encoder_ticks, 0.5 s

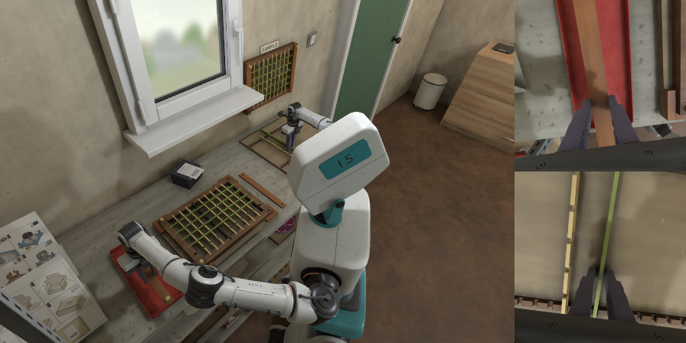R joints 98 91 -106 53 -85 83 -8, 286 -753 25, 0 0 -100, -50 -87 0, 18. L joints 108 17 -124 48 -58 82 -6, 620 208 111, 0 0 -100, -50 -87 0, 29. Torso joints 315. Base. Camera 137 623 1147, 17 -70 -69, -96 -26 2
3167,3084,839,2649,1078,2996,1952,18,3278,2236,635,2598,1389,2976,1983,29,315,0,0,2048

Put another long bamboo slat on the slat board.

3210,3103,916,2697,1004,3090,1967,18,3279,2236,635,2598,1389,2976,1983,0,315,0,0,2048
